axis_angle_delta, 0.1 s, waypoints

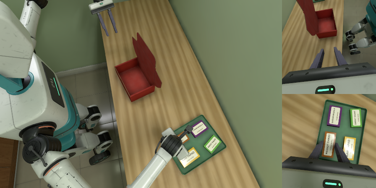R 545 -435 881, 34 3 -94, 8 -100 0, 52. L 506 270 1035, -1 -57 -82, -100 2 0, 44. Base. Camera 353 -449 1685, 17 39 -91, 89 -46 -3

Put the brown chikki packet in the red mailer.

right position: 0.0 0.0 0.1; rotation: 0.11 0.82 -0.56 0.2; gripper: 4.7
left position: 0.0 -0.1 0.0; rotation: -0.19 0.05 0.98 0.5
base: 0.0 0.0 0.0
